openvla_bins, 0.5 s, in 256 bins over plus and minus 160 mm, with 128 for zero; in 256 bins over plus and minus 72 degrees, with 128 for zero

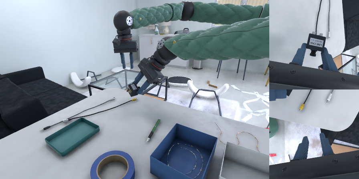R -33 -119 774, 8 90 43, -98 0 20, 30. L 12 -9 668, -55 69 47, -43 -72 55, 39. Camera 364, -5 -91 -41

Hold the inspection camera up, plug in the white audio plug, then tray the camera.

72 197 111 133 181 153 69 128 128 128 128 128 128 68
